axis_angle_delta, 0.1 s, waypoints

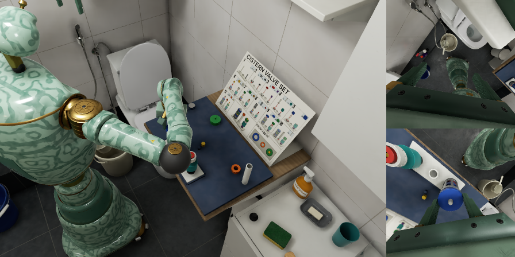R 294 -386 156, 0 0 -100, -38 92 0, 56. L 477 246 392, 0 0 -100, 0 -100 0, 110. Base. Camera -319 -826 1115, 53 30 -79, 50 -87 1

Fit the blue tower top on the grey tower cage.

right position: -0.1 0.0 -0.1; rotation: -0.11 -0.21 -0.97 0.1; gripper: 5.0
left position: 0.0 0.0 0.0; rotation: 0.34 0.94 0.02 0.2
base: 0.0 0.0 0.0
